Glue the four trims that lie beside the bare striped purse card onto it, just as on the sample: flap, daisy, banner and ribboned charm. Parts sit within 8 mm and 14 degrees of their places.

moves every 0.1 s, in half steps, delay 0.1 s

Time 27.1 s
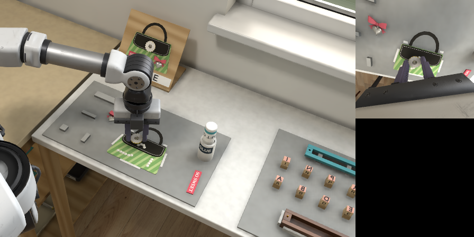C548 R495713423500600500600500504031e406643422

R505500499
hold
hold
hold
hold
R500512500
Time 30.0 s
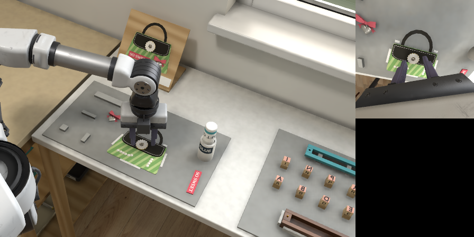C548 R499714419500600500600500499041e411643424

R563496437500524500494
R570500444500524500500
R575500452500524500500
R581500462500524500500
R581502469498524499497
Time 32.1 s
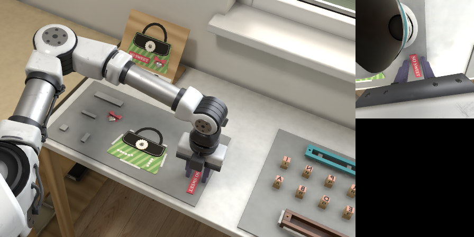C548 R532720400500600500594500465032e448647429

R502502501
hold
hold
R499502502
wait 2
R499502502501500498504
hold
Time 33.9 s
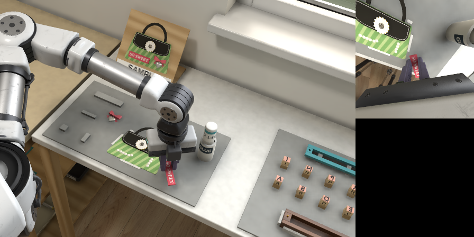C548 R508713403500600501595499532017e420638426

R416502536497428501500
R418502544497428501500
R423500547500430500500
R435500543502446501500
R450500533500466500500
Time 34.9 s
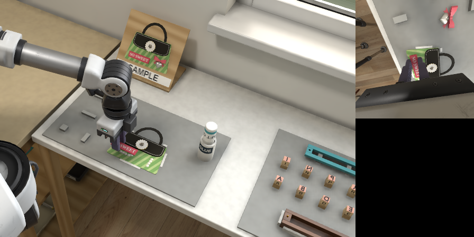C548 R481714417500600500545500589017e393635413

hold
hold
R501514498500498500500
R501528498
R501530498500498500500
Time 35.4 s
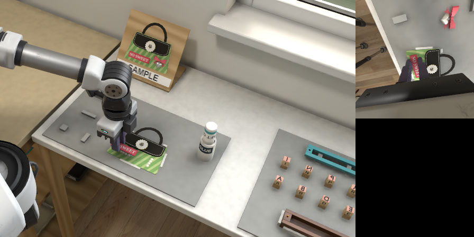C548 R481717417500600500544500590017e393636414

R500522500
R500514500
R500508500
R500506500
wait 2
R500504500500500500510
R500502500500500500507
hold
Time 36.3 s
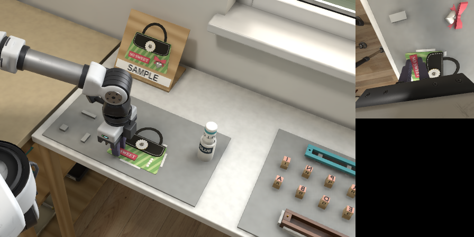C548 R481720417500600500544500590017e394638415

hold
hold
hold
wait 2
R499488497
R499474502500494500507
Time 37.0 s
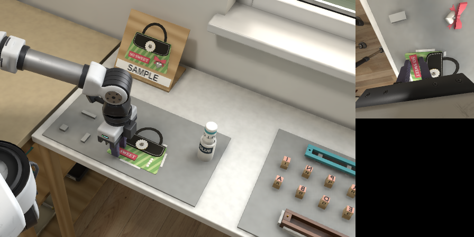C548 R481719417500600500544500590024e393637414

R497470521500464500500
R493476540500434500513
R492484553500418500500e491512499
R490492559500416500506e490528506
R490498559498416499500e498514503
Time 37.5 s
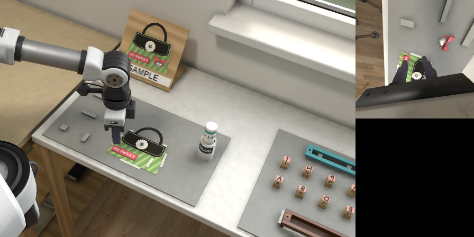C548 R479713428500600500487500599044e392637413

R489500558500416500506
R489500558500416500500
R490498559500418500505
R491498555500434500500
R493498547503454499500
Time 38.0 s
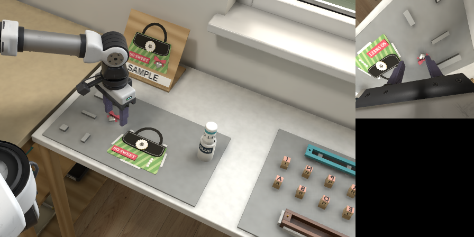C548 R477713444500600499423500564055e394635414

R494500529503476499500
R496500514
R500500504500500500500
hold
hold
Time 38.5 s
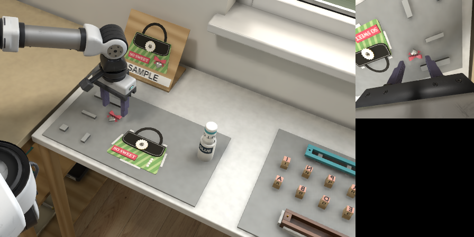C548 R476713448500600500417500556055e394635414

R500500500
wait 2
R498514503
R498526503
R499528502
R500524500
R500516500
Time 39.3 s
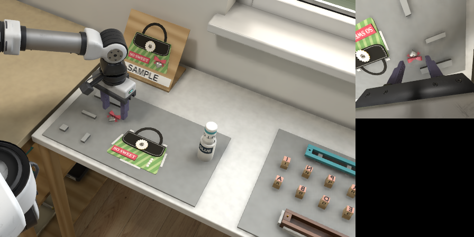C548 R476718448500600500417500556055e395638415

R499510502500500500478
hold
R498502499
R499500497
hold
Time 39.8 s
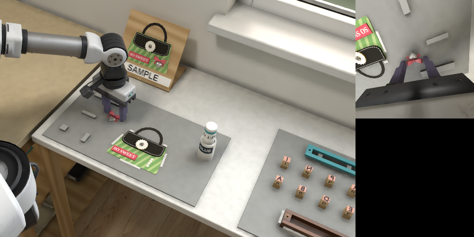C548 R475720448500600500417500556039e394638415

hold
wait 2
R500486500
R503472495
R518470473500496500500
R537476450500492500500
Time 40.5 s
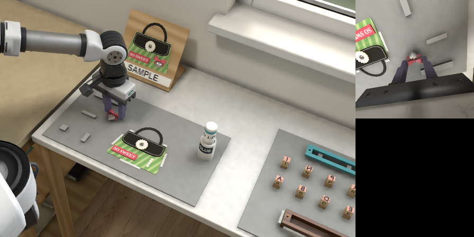C548 R476716447500600500417500555039e395636415

R550486435499492502500e521504515
R554494428500492500500e526524522
R557500424498492499500e533514522
R555500423498492499500e544496519
R557498424500492500500e549488520
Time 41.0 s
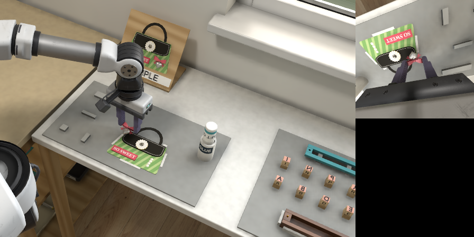C548 R490713429500600500413500549039e403636419

R556498426500492500500
R547500437498494499500
R536500451498496499500
R520500470
R510500487
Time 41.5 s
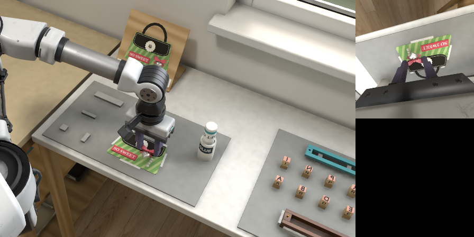C548 R502713412500600500410500544039e415634423

hold
hold
R500500500
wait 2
R500514500
R500528500500502500500
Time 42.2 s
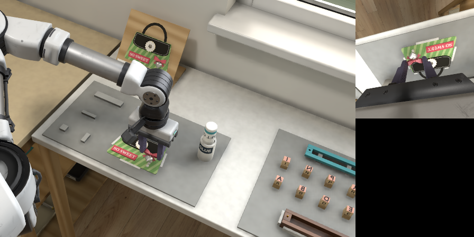C548 R502713411500600500410500544039e416635423

R502528501
R500522500
R500514500
R500510500
hold
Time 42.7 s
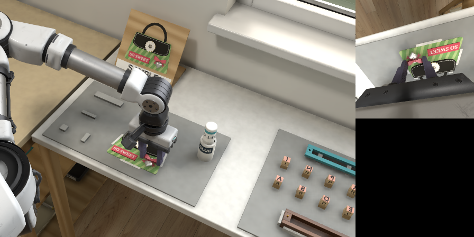C548 R502719411500600500411500545039e416637424

hold
R500502500500500500510
R500502500500500500505
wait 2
R500500500
hold
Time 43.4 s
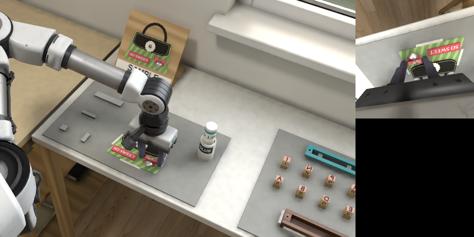C548 R502719411500600500411500545044e416637424

hold
hold
R500486500
R500470504500500500521
R497448521
R493432543500500500540e478492489
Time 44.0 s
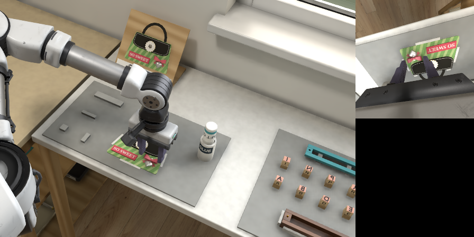C548 R502713413500600500411500545044e415634423

R490426557500500500540e476498490
R488430563500500500540e480492491
R490438557500500500528
R492452544e494502499
R495472527e497520505
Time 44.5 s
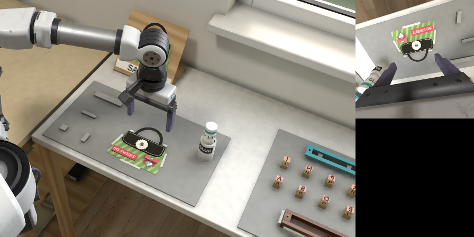C548 R500695428500600500411500545100e410633421

R497490512e500522507
R500498504e502510504
Re502504501
R500500500
hold
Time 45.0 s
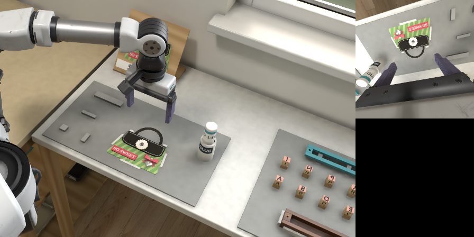C548 R500694429500600500411500545100e410636422

hold
hold
hold
hold
hold
